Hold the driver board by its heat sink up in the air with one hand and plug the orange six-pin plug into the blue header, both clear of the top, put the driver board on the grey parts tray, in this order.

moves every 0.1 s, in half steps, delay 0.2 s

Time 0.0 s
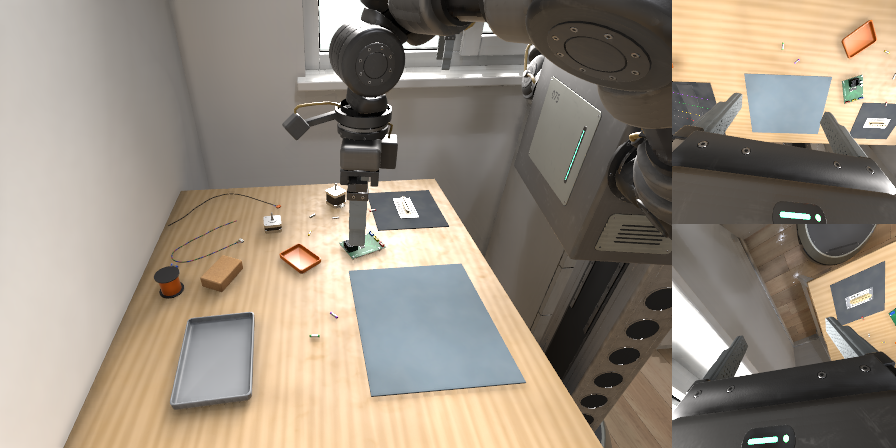C535 R575567533500600500490500401110e639492542 L509582367500600500510500599110e546506317

hold
B500500504
B500500514
B500500528
L501500496 B500500541
R497498497 B500500553
B500500562
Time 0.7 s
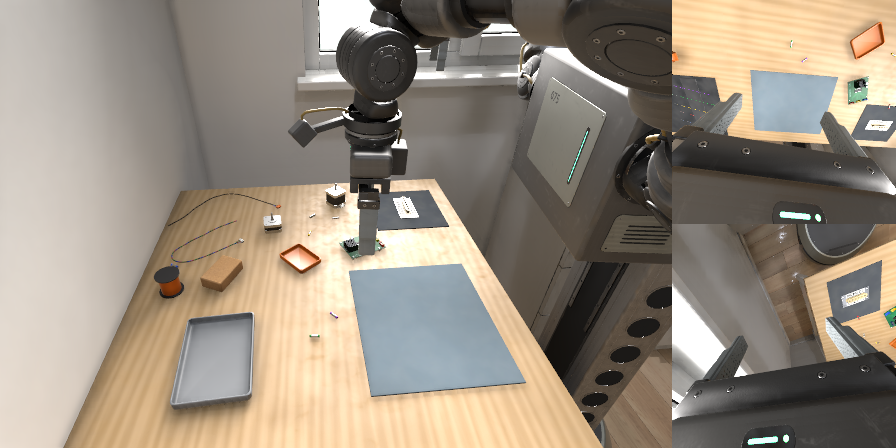C535 R568567530500600500496500400110e634492542 L512582360500600500505500600110e550506313

R499500496 B500500568
L501500498 B500500572
B500500573
B500500571
B500500566
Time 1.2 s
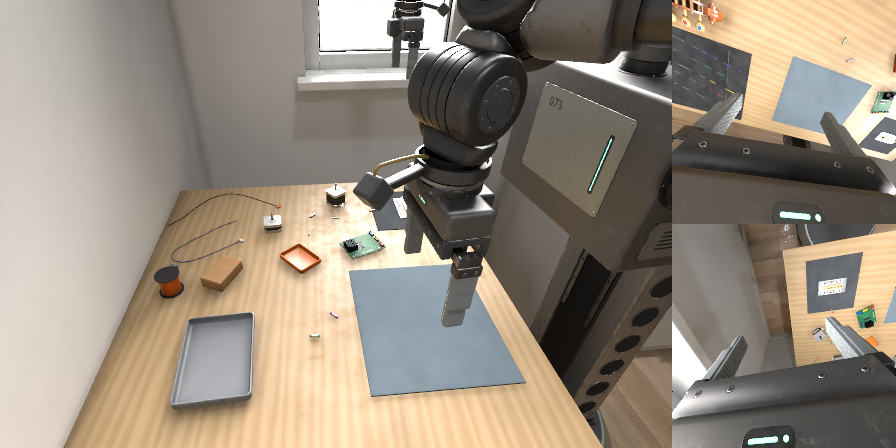C535 R541567509500600500521500402110e603492538 L530582330500600500480500598110e577506295

B500500560
L499500502 B500500551
R500500502 L499500502 B500500538
R501500504 B500500525
B500500512
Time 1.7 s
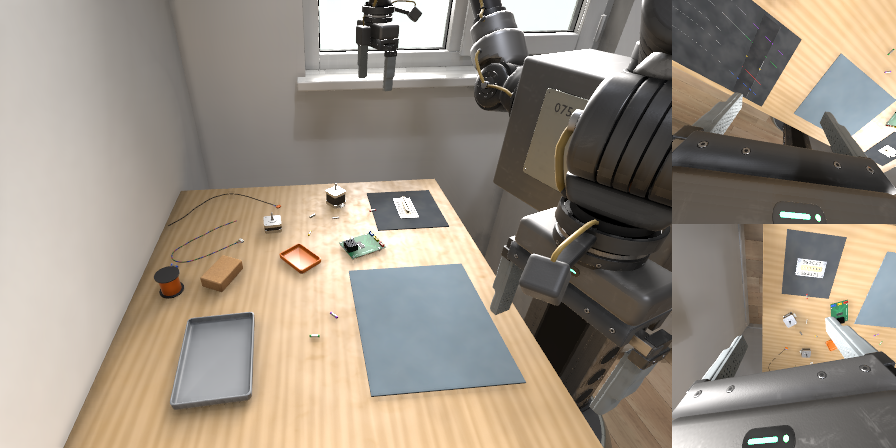C535 R523567484500600500542500409110e574492526 L552582307500600500458500591110e608506284

R501500504 L499498504
hold
L498500500
hold
hold
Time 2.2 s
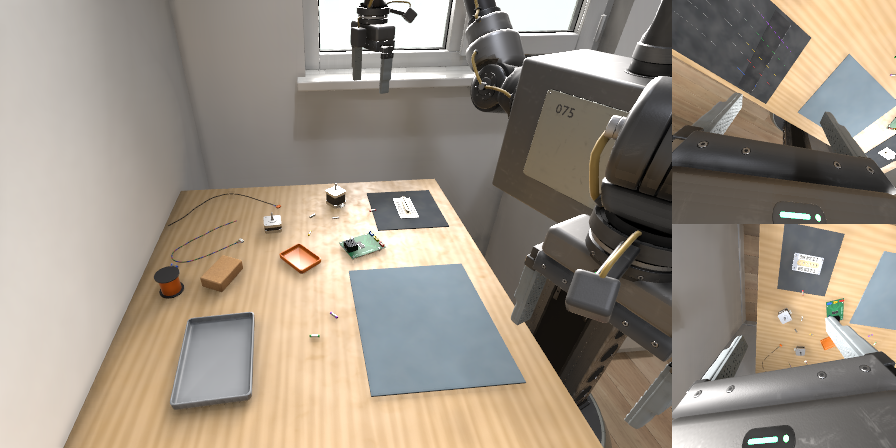C535 R520567481500600500545500411110e570492523 L555582306500600500455500589110e613506284

hold
hold
R505506503494496499472
R510514506485492498500
R516526508472484496500
R523538509462476497500
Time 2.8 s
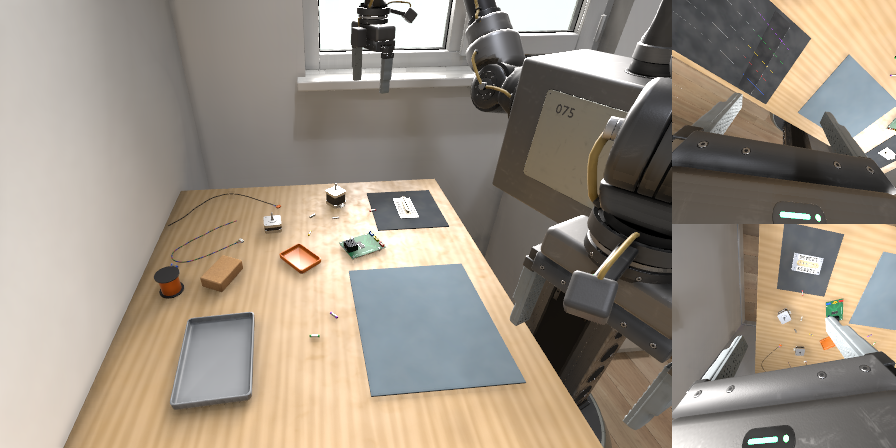C535 R521567481500600498546498411110e570493525 L555582305500600500455500589110e613506284

R526548498456466496500
R527550483454460497500
R522548466455454501500
R521542452456450505500
R521536441460448506500
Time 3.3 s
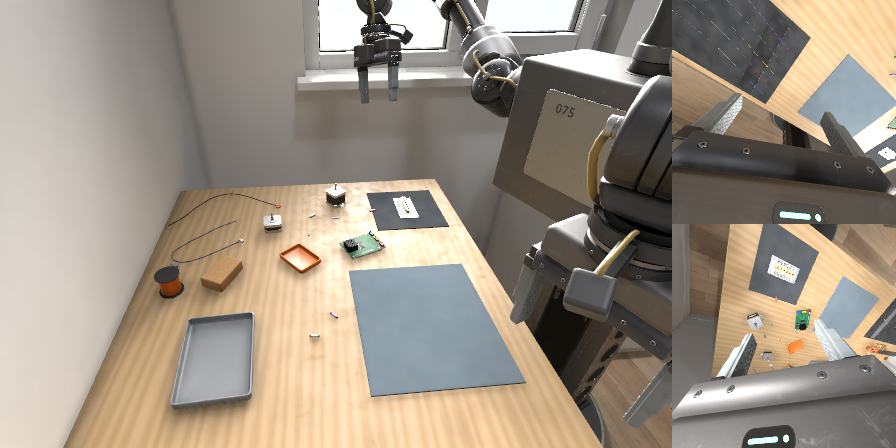C535 R527578481508593464566468432082e571521547 L555582306500600500455500589110e613506284

R518530438463448509500
R518524432466446512500
R518518430469446516500
R518514430471444517500
R518512432474444519500
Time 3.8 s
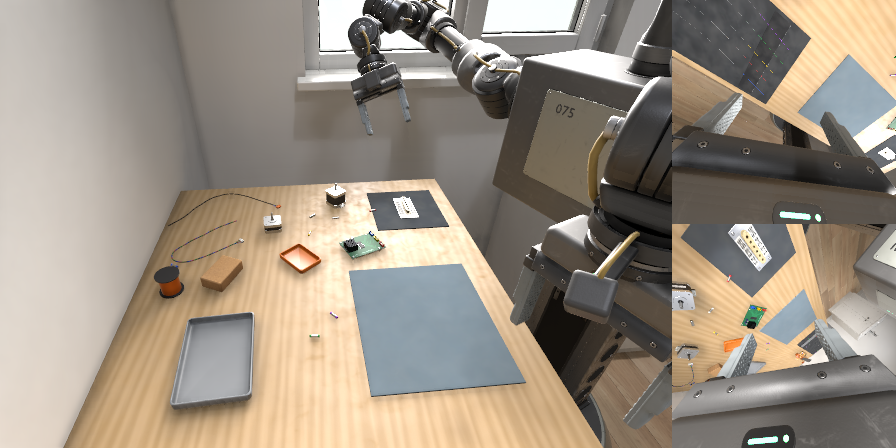C535 R532588465527576440590458488082e560544553 L555582305500600500455500589110e613506284

R518512432479444522500e374618432
R519510434481444523500e382592416
R517510436482442527500e398546414
R518512440484442529500e415514416
R517516444487444530500e425492420
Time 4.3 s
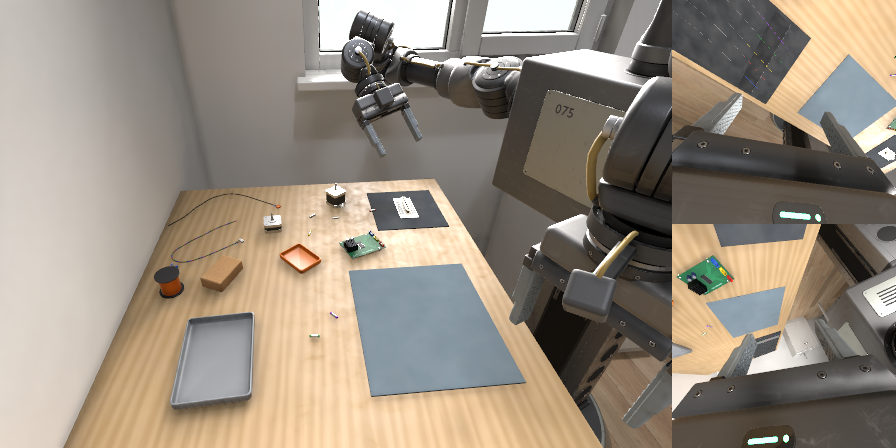C535 R537591446545569443587480545082e531569539 L555582306500600500455500589110e613506284

R512520450489444531500e435476419
R506524457492446535500e446462423
R499528463495448536500e451456426
R492534469496448536500e460450430
R482536476499448537500e467442434
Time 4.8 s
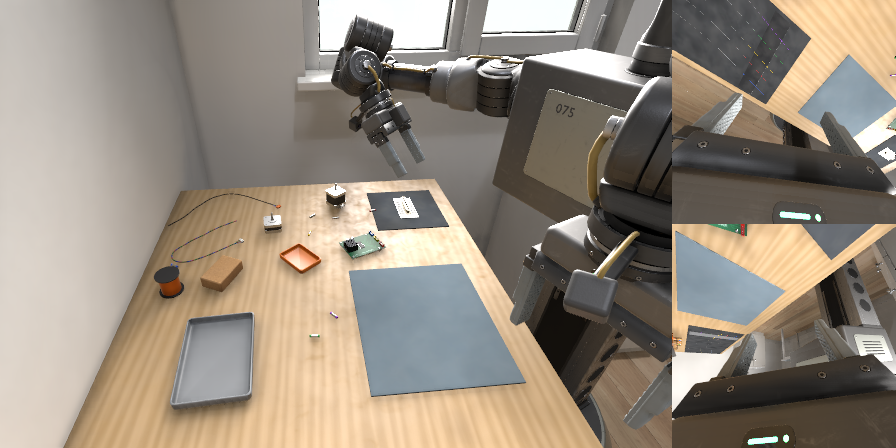C535 R541596432550578462551509585082e511566516 L555582305500600500455500589110e613506284

R471540484500450541500e478440437
R463542491502452541500e486438444
R452542499506450542500e491434445
R446540507508452541500e496438451
R441540512510456539500e499448461
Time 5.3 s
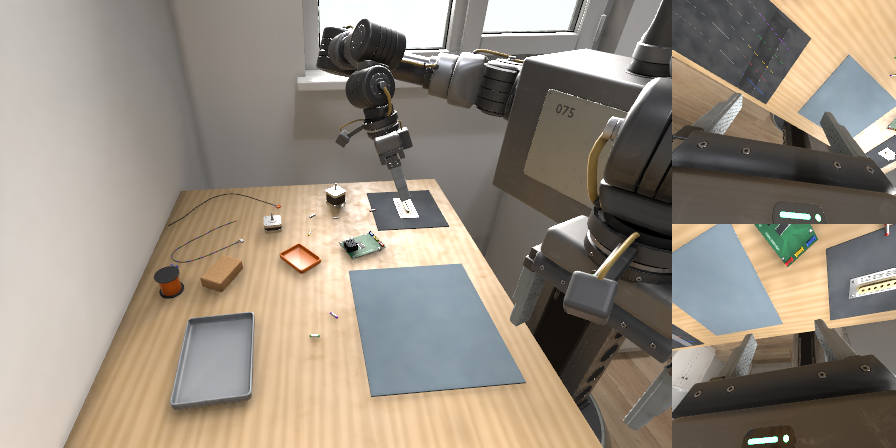C535 R535607426532593483499519598082e503551498 L555582305500600500455500589110e613506284

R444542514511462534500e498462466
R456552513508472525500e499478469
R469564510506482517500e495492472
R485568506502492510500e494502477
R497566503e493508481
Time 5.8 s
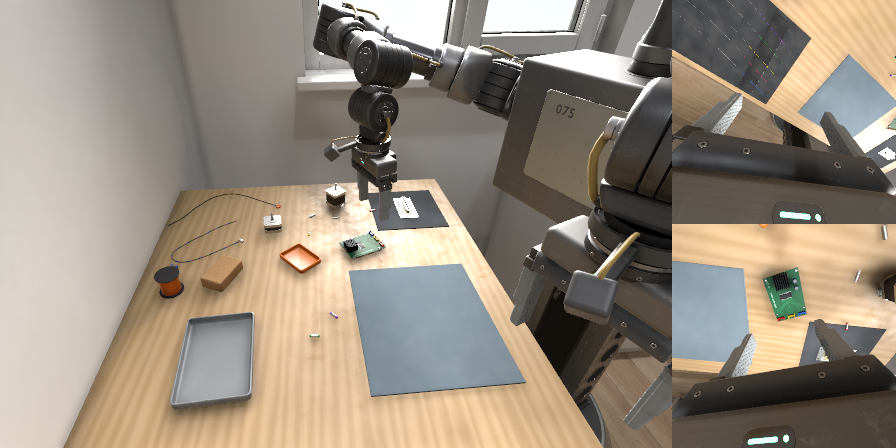C535 R520620429504600499458503591082e502539487 L555582305500600500455500589110e613506284

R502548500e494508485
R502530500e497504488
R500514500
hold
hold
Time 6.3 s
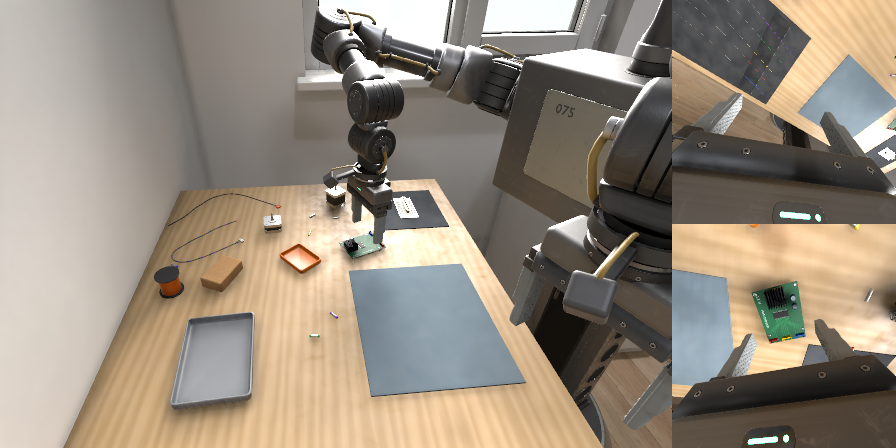C535 R518634429500600500455500589082e501540482 L555582305500600500455500589110e613506284

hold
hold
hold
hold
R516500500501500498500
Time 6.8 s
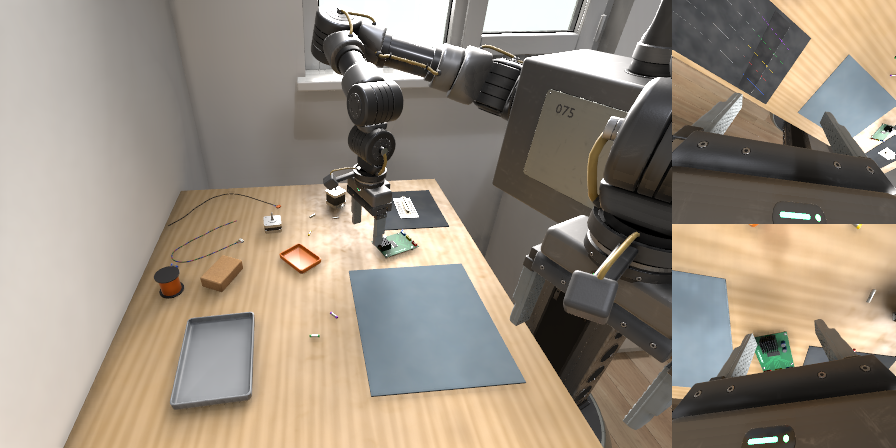C535 R518635429500600500455500589082e501540482 L555582305500600500455500589110e613506284

R533500502503502495500
R549502500502504493500
R562504499504504491500
R558508500504504493500
R546516501502502493500
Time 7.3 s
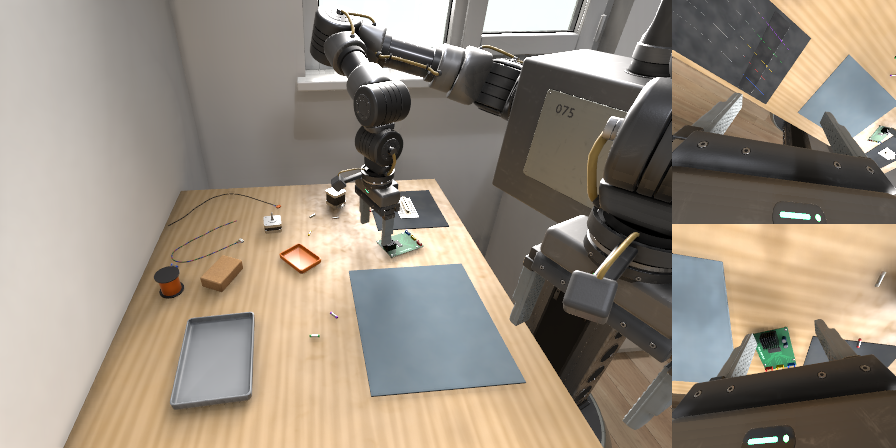C535 R525635429503600501456500590082e500540479 L555582305500600500455500589110e613506284

R525526500501502496500
R511534501
R502530501
R500520502
R500510502
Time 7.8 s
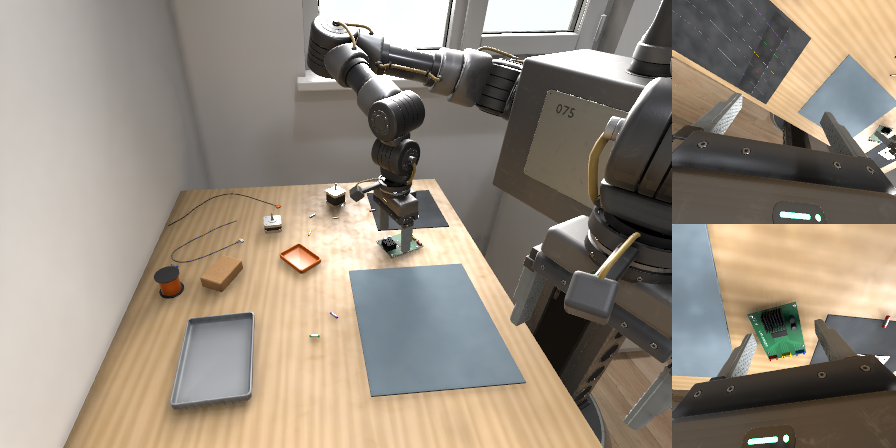C535 R535641429508600503458500591082e499545472 L555582305500600500455500589110e613506284

hold
hold
hold
hold
hold
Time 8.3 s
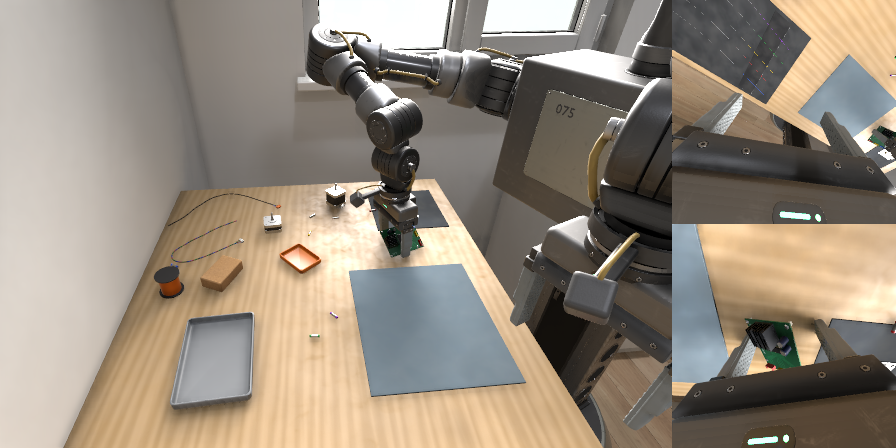C535 R535644430508600503458501591082e498548472 L555582305500600500455500589110e613506284

hold
R501500498500494500500e501492489
R505500497502488500500
R505500497502488500500
R505500497500490500500
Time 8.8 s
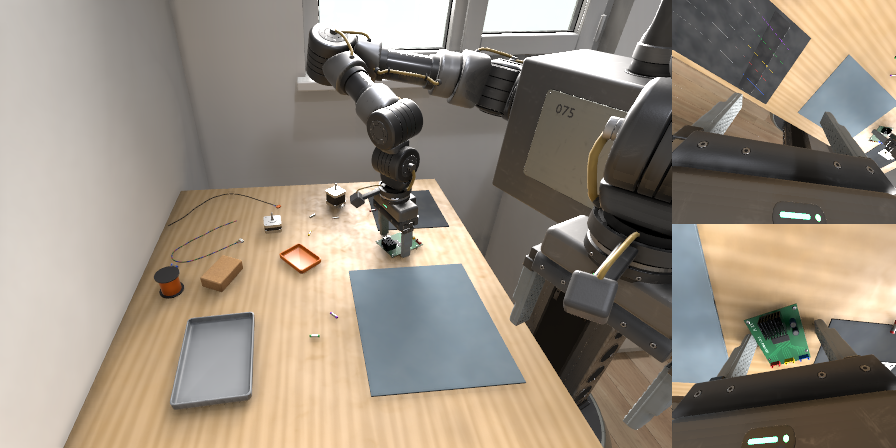C535 R535644430508600503457500590082e498547471 L555582305500600500455500589110e613506284

R504500499500494500500
hold
hold
hold
R500500500500500500460
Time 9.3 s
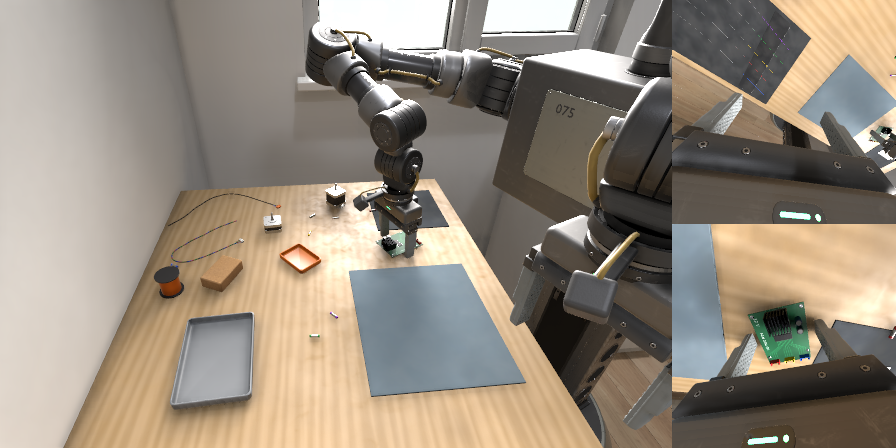C535 R536644429508600505450500587082e498547469 L555582305500600500455500589110e613506284

R500500500500500500460
R500500500500500500460
R500500500500500500460
R500500500500500500490
R500500500500500500490
R500500500500500500490
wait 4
R500494498 L490502511506500501460e495496505
R497484497 L477506524514502499460e488496511
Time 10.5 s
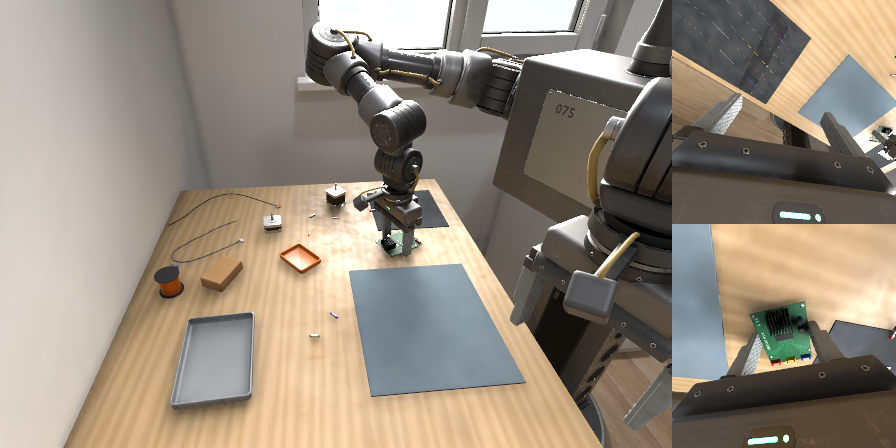C535 R536644429508600505450500587065e498547469 L555582305500600500455500589110e613506284

R492472494500498500500 L461510543524502498460e473512507
R487462491 L443514561534502498460e456536496
R479446482495494497500 L426518578545504497460e438558492
R473434474492488494500 L419520588553504497469e431570494
R467424467487480491500 L416520593555504497500e430576501
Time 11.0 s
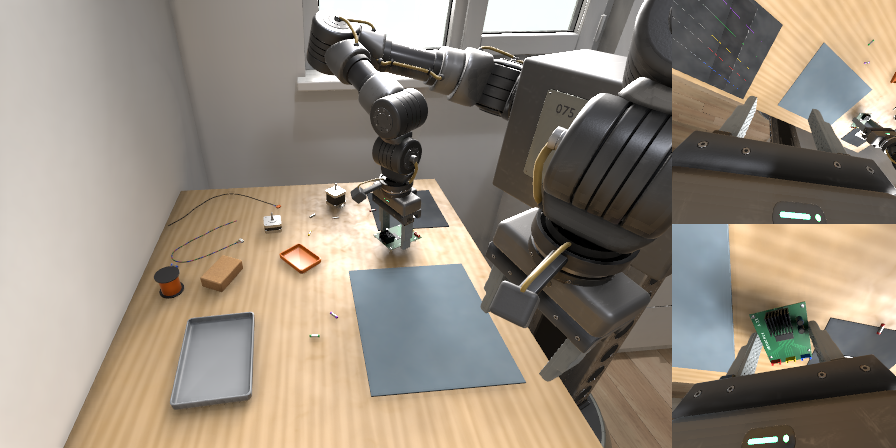C535 R534636427508600504449500586065e499542470 L545585317502598522456481588066e607509285

R462422462485474487500 L416518593555504499500e430580507
R457428457482472484500 L418516594555504499500e427592514
R453436452480470484500 L420516594553504497500e423604523
R448448447478468485500 L423518597549502498500e423608538
R443458446480466484500 L428518600547502499500e428600551
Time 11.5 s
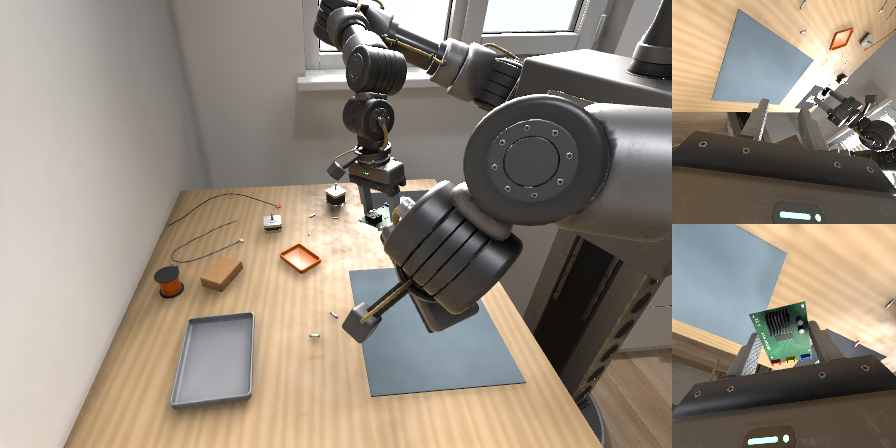C535 R523616417519598493432518571065e503531480 L522590342507575566459442570042e587530287

R442464446479466482500 L433518603547502499500
R443468446478466485500 L436516600545502497500
R451472450480470486500 L442514590541502498500e442572590
R457476459485476489500 L449512578535502500500e453558594
R471482472488484493500 L464508556527502500500e470542569
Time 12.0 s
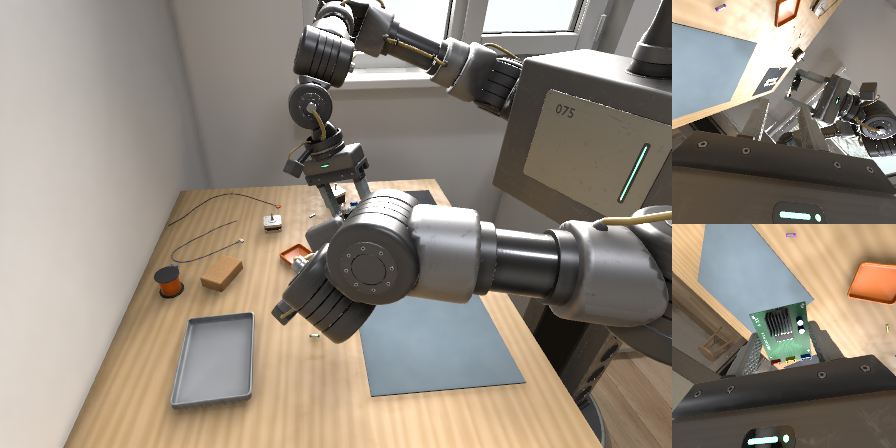C535 R508605402538591483419542541065e503530475 L504594369512540591458419541042e567554303

R483488481493490496500 L479504534516500500500
R494494491496494499500 L491502515
L497500505
hold
hold
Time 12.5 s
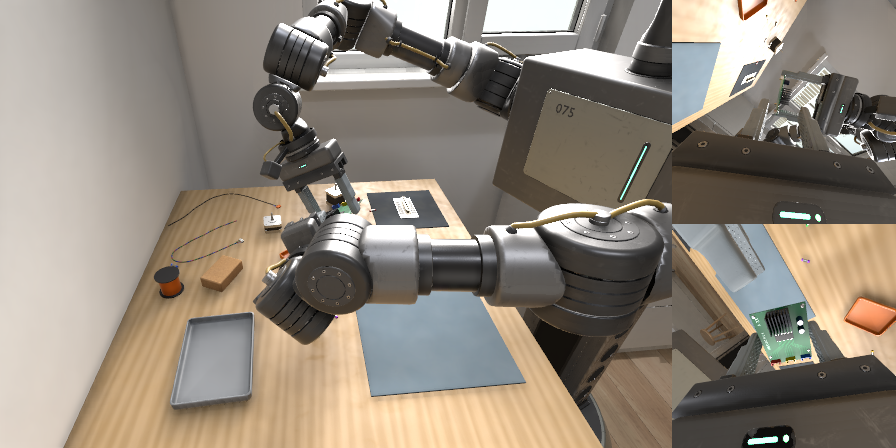C535 R502602396545587481417549527065e503528465 L497596380513524596458413527042e560564320

hold
hold
L505502519
L508506541
L509510553
L508512558
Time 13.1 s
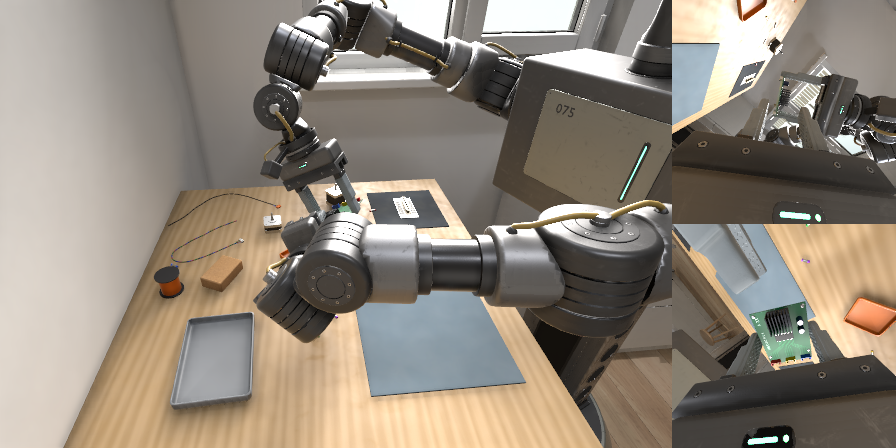C535 R502602396545587481417549527065e503528466 L497596382512524596458413527042e560565320

L508516560
L508514558
L507512554
L505510544
L504506526
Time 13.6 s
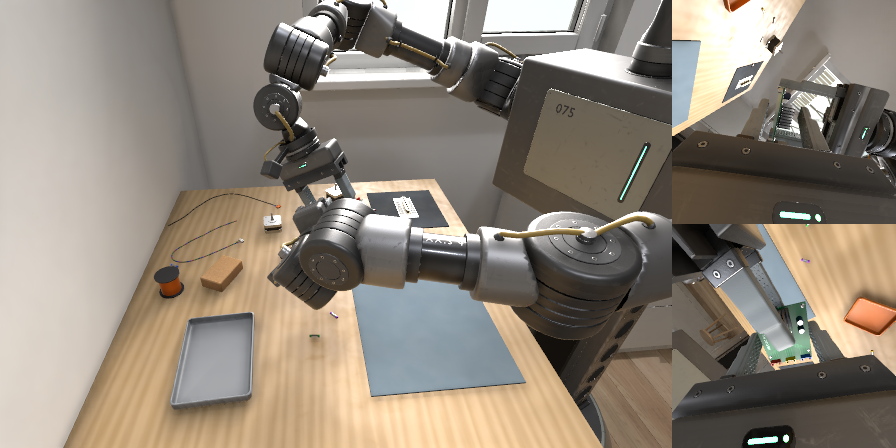C535 R502602396545587481417549527065e503528466 L499600397513524596458413527042e559570323

hold
hold
hold
L500500500
L500500502500500500460
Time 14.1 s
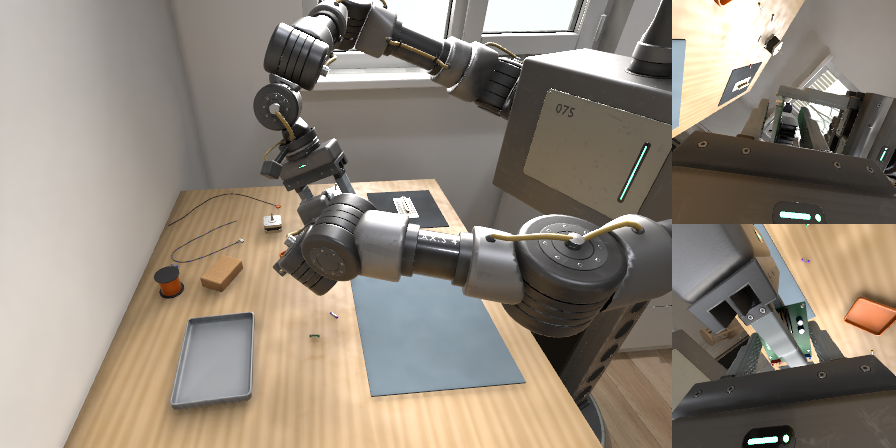C535 R502602396545587481417549527065e503528466 L500601403513524596458413527042e558573326

L500500500500500500460
L500500500500500500460
hold
L502500500500500500474
hold
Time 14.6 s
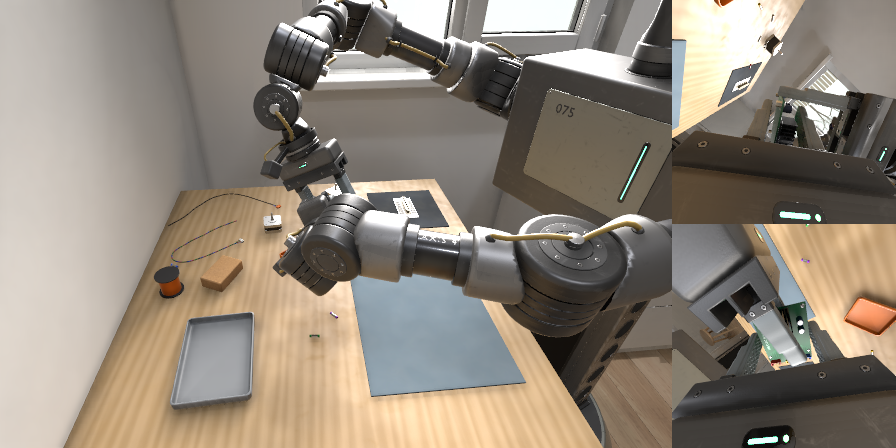C535 R502602396545587481417549527065e503528466 L500601403512524596458413527026e558573326

hold
L500498500
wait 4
R500500500500500500517
hold
hold
hold
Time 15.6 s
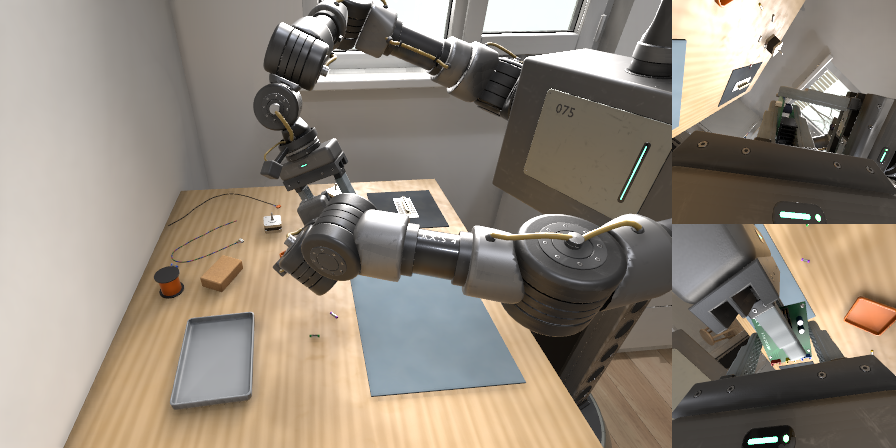C535 R502602397545587481417549527065e503528465 L500601403513524596458413527017e558573326

hold
hold
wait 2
R493484504
R483466506
R474446511
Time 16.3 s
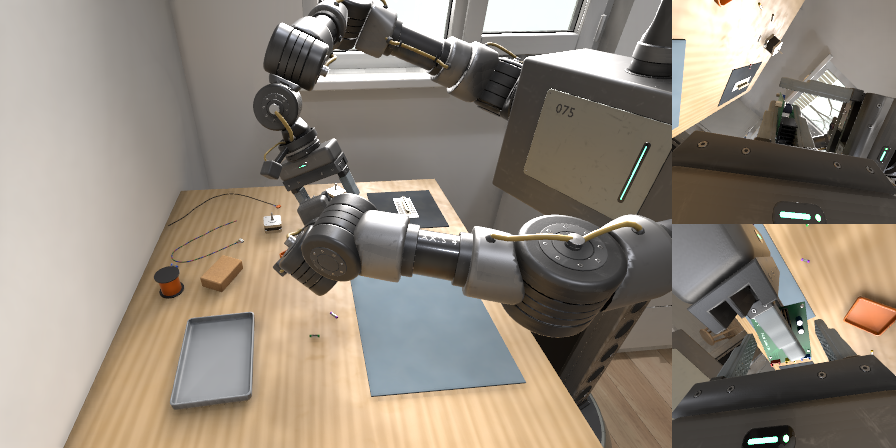C535 R502601397545587481417549527082e503528465 L500601403512524596458413527017e558573326

R468434514
R472442511
R479460507
R489478505
hold
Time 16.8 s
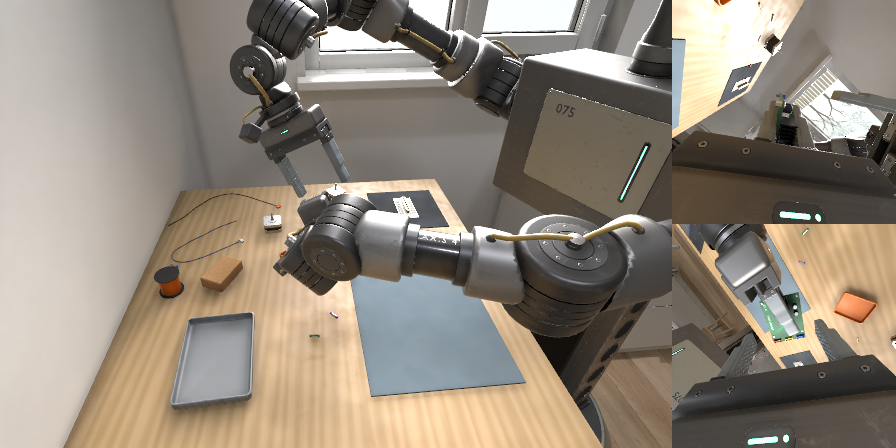C535 R495587400545587481417549527082e508519462 L500601403512524596458413527017e558573326

hold
hold
B504500497
B515500489
B529499477
B542499467
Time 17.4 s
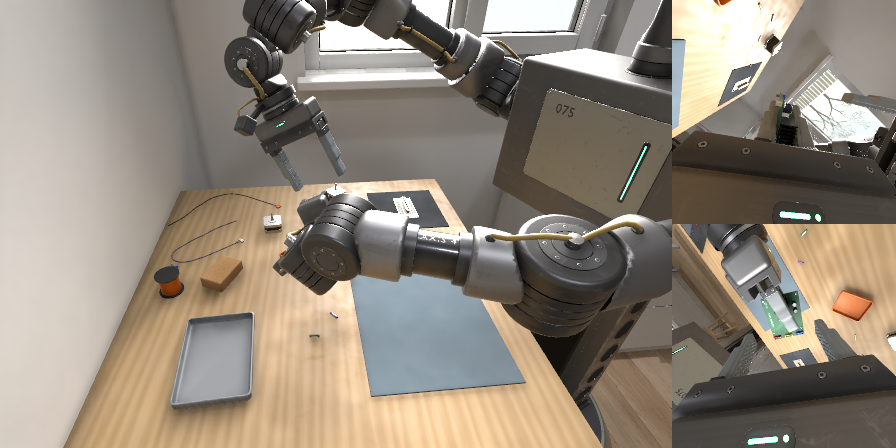C535 R493585400545587481417548528082e509517460 L500601404513524596458413527017e557573326

L490506502500502498500 B551498462
R494502501 B555498458
B553498459
L504498501 B547498464
B537499471
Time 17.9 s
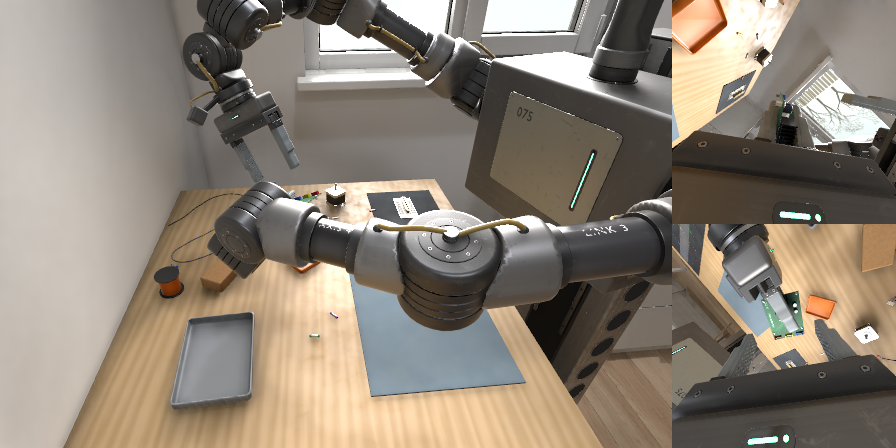C535 R474586408542587476421549537082e494517467 L480601411524524594461413532017e525572328

B523500483
R507496496 L505496497
hold
hold
hold
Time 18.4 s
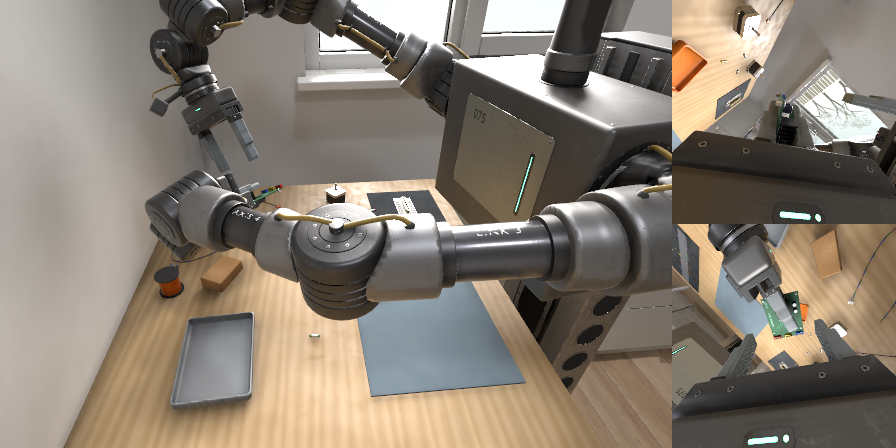C535 R455586417540587472425549545082e484517472 L462602419534524591465414536017e503572331

hold
R496504501
hold
hold
hold
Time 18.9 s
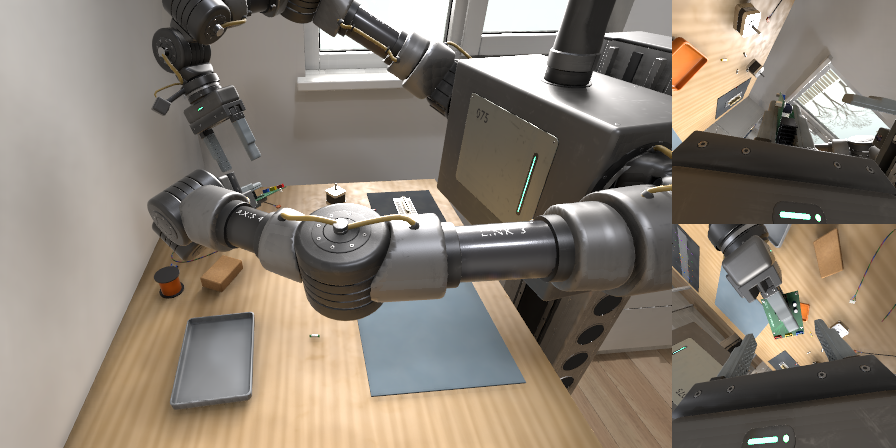C535 R456586417540587472425549545082e484517472 L463602419534524591465414536017e503572331

hold
R500504508502492501460
R505508519503484505460
R511516536506470509460
R513522552511458512460
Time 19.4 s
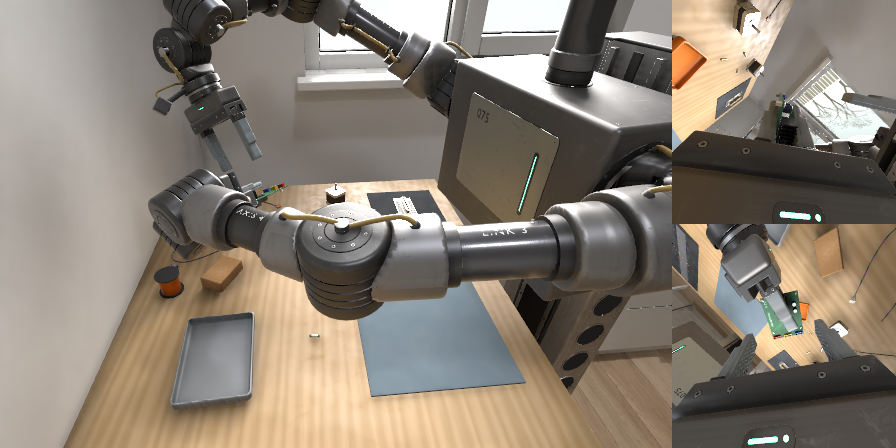C535 R456586418540588473424548543079e484516471 L463601419534524591465414536017e503572331

R512530567514446515473
R512534575515438519500
R513536579515434519500
R514540581515434521500e513488528
R511548580512436524500e508502556
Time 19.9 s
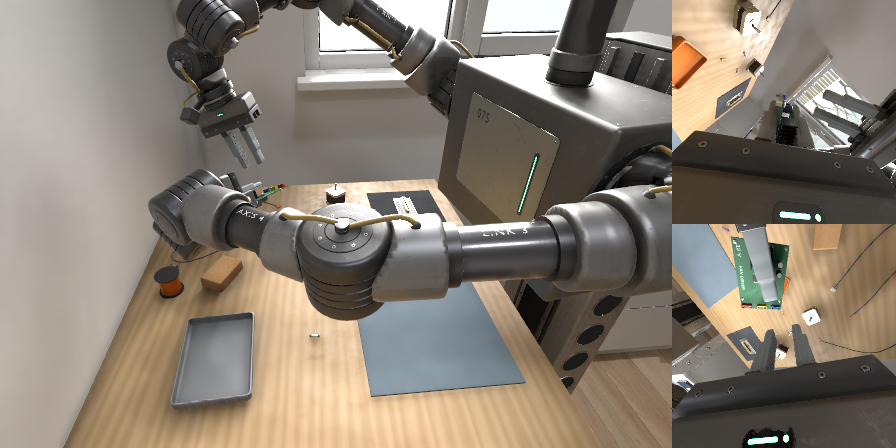C535 R459592431536593495408536516023e488509469 L463601419534524591465413536017e503572331

R510558584508436525500e505516579
R510564584504436526500e508526593
R509570580500438527500e507544603
R505574571500442527500e506556601
R500574560499448523500e502572592
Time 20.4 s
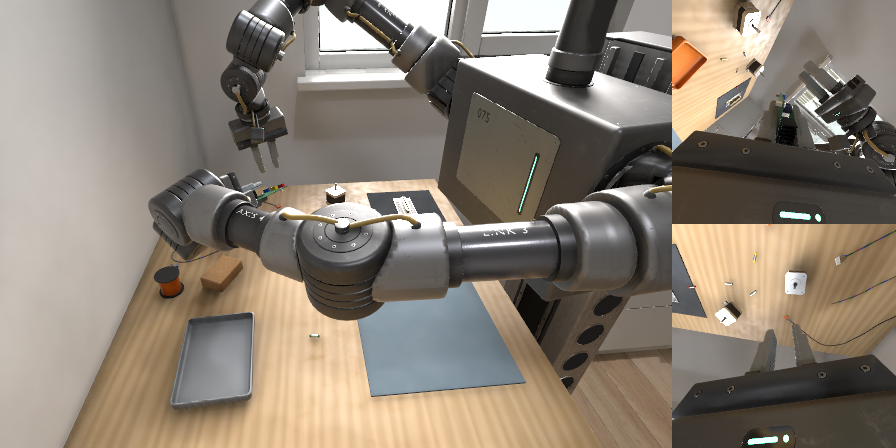C535 R462608456505598521412515454023e491511486 L463601419534524591465413536017e503572331

R494576545499458515500e497576573
R489576531500468508500e494574553
R488570519501476504500e490572535
R486558510500484502500
R489540505500490502500
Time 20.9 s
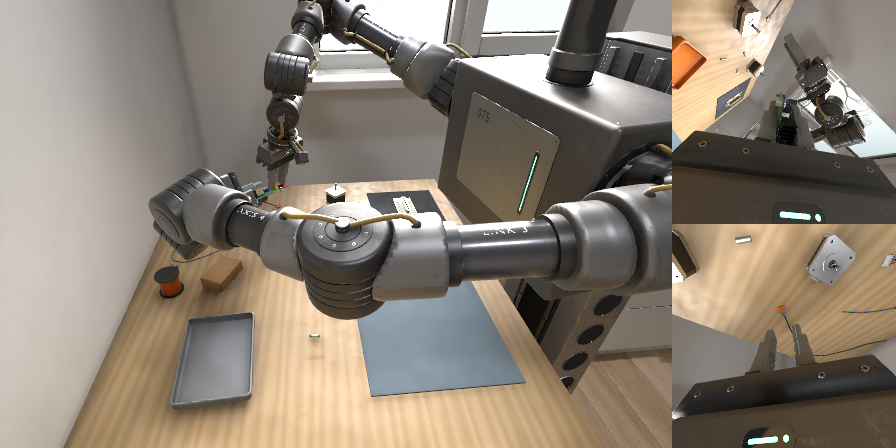C535 R462629471480596517440501420023e491530508 L463601419534524591465414536017e503572331

R495524503500494502500e499526513
R499512502
R500504502
hold
hold
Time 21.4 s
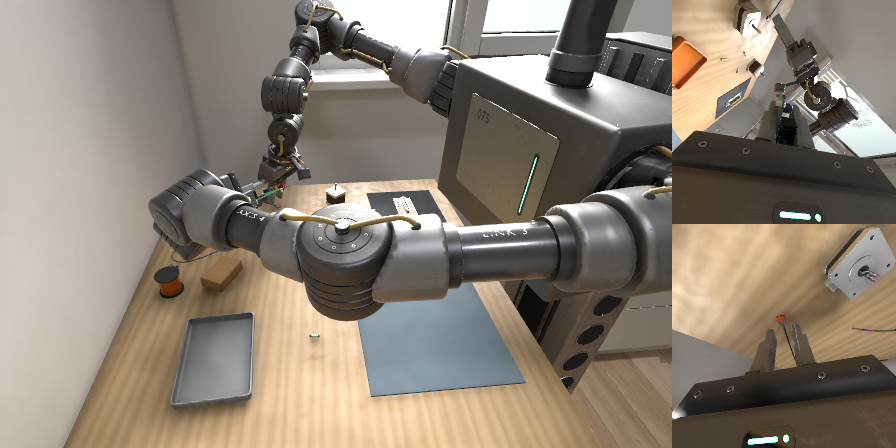C535 R460639472477596515448501415023e490540511 L463601419534524591465413536017e503572331

hold
R500508500498500499500
R498518500497502497500
R496520501
R496516501e498520507
R500510500
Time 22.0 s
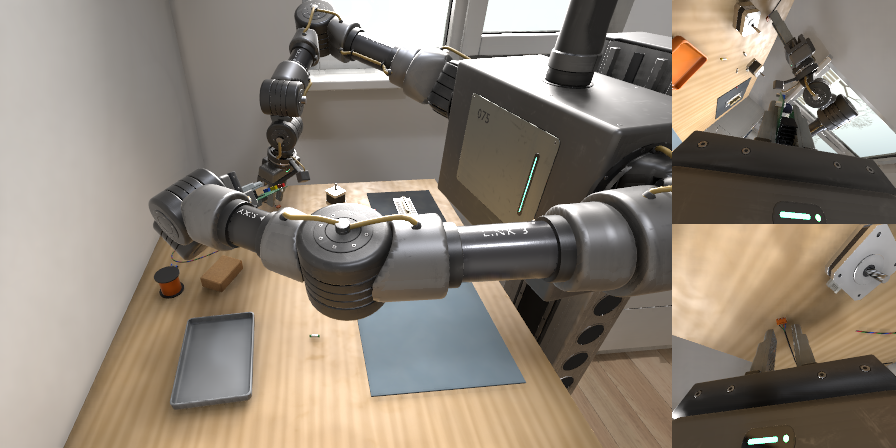C535 R459641473478597514447500415023e489542512 L463601419534524591465413536017e503572331

hold
hold
hold
R500498500498500500477
hold
R500500500500500500500
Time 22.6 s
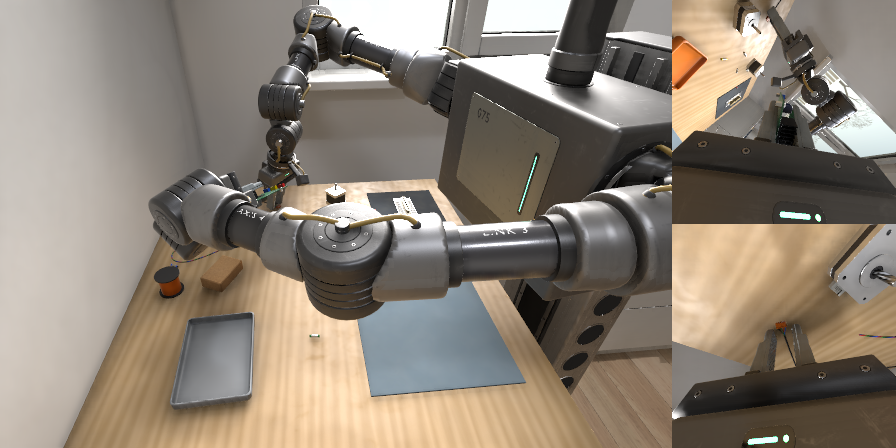C535 R459643473478597514447500415023e489544512 L463601419534524591465413536017e503572331

hold
hold
hold
hold
hold
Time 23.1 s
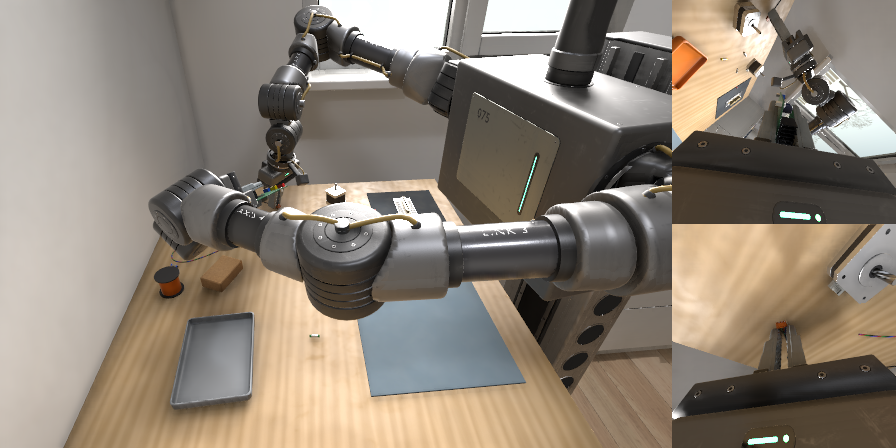C535 R459643473478597513447500415009e489545513 L463601419534524591465413536017e503572331

R500490500 L500496498503500505500
R500480500 L500490498507500511500
R502464500498502499500 L499484496511500518500
R503450497493504498500 L497478497515500527500
R503440495484510496500 L497474495516500533500
R503436495477516491500 L499470494519500535500
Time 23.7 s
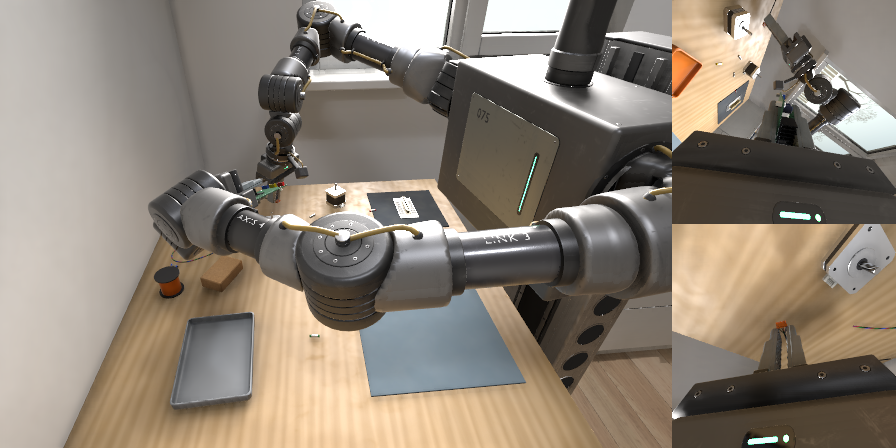C535 R459637473479597512446499416009e491542514 L463599419531522592475408530017e503573328

R503434495470520487500 L497470495521500536500
R504432491464522486500 L497470495519500536500
R501432489462524487500e548496546 L497470495519498536500
R501430489464526486500 L499470494521500536500
R505428486466528486500 L498470492521500536500
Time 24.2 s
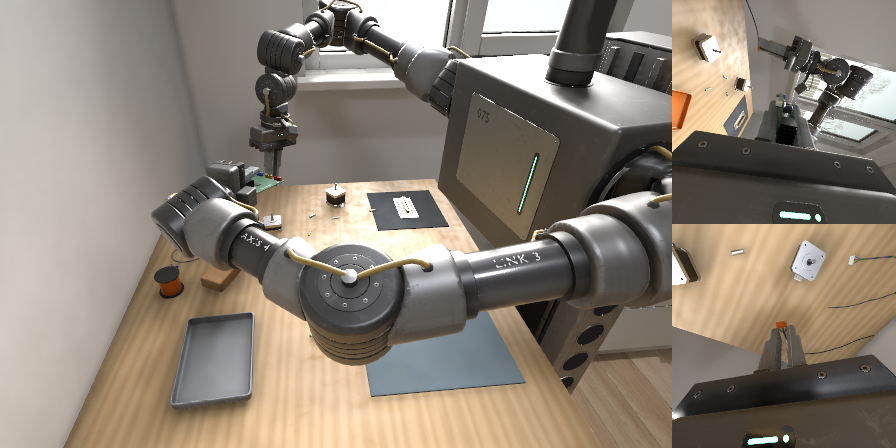C535 R460619471488599488432483429009e502539526 L462591417525515596508401513017e504577320

R508428482468528485500 L499470494519500535500
R510426475469530483500 L497470495519500535500
R513426470470530480500 L499470494519500536500
R513424468472532480500 L498470492521500536500
R512422466472532480500 L498470492521500536500
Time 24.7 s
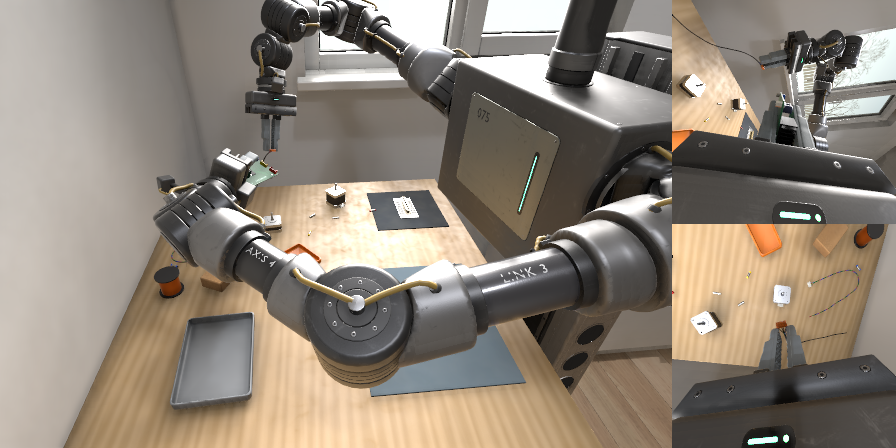C535 R462599466495592460413476457009e512539534 L461583416522504598541409495017e506579314

R512424466473532482500 L499470494519500536500
R511424469472532480500e520500514 L501468494519500535500
R513426468472532480500e519500512 L501468494519500536500
R513432468472530478500e517506512 L500470492519500536500
R514448466475528473500 L498470492521500536500
